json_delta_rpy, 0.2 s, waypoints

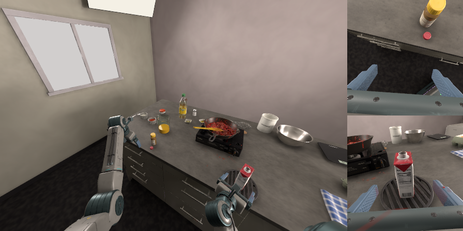R 335 -417 108, 37 -88 -29, -92 -38 0, 110. L 764 53 127, 22 -20 -95, -67 -74 0, 110. Camera 139 -29 670, 82 -27 -51, -31 -95 0

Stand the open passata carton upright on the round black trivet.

{"done": true}
